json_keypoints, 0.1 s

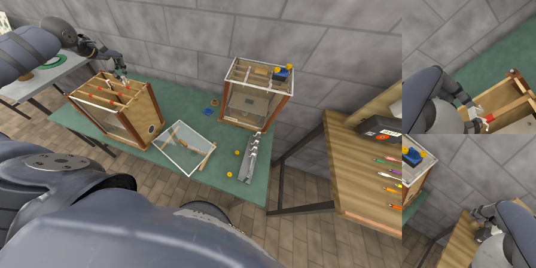R 496 -355 1274, 0 0 -100, 100 0 0, 96, tips 15 -12 123, 21 106 124, 4 106 125, -13 107 122, -28 104 102. L 493 536 1070, 1 1 -100, -100 -3 -1, 7, tips 16 -29 124, 16 -57 126, 7 -45 63, -10 -43 56, -22 -42 51. Base. Head 21 56. Camera 116 25 1418, 52 20 -83, 36 -93 0
{"right": {"points": [496.5, -355.2, 1393.9, 438.4, -355.2, 1273.9, 554.4, -355.2, 1273.8], "thumb": [15.0, -12.1, 123.1], "index": [21.1, 105.7, 124.2], "middle": [4.0, 106.3, 125.3], "ring": [-12.5, 106.7, 121.6], "little": [-28.1, 104.4, 102.2]}, "left": {"points": [491.7, 534.4, 1190.0, 479.4, 535.3, 1069.9, 506.0, 536.2, 1070.1], "thumb": [15.7, -29.2, 124.1], "index": [15.8, -57.1, 125.8], "middle": [6.7, -44.8, 62.5], "ring": [-10.4, -43.2, 55.9], "little": [-22.2, -41.6, 51.2]}, "base": [0.0, 0.0, 0.000], "head": [0.365, 0.985]}

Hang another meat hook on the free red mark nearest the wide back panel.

{"right": {"points": [496.4, -355.4, 1393.8, 438.4, -355.3, 1273.8, 554.4, -355.3, 1273.8], "thumb": [14.9, -12.0, 123.1]}, "left": {"points": [492.9, 532.8, 1186.2, 484.1, 534.4, 1066.1, 504.0, 536.1, 1066.4], "thumb": [16.9, -40.2, 121.1], "index": [17.6, -45.0, 121.6], "middle": [6.7, -44.7, 62.3], "ring": [-10.8, -42.8, 55.4], "little": [-21.4, -40.8, 51.9]}, "head": [0.363, 0.984]}
